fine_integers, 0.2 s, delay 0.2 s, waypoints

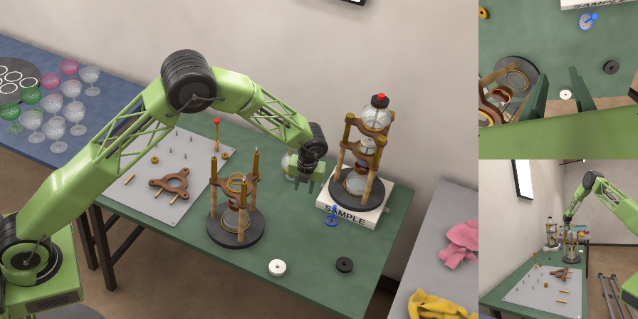R 937 -18 203, 7 9 -99, 79 -61 0, 38. Base. Camera 278 -1131 1556, 26 67 -69, 95 -32 4
93746,-1755,20251,-27720,-13595,-1515,3760,0,0,0

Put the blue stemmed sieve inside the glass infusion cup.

104867,-2188,11345,-27802,-12644,-2551,3760,-22,19,1
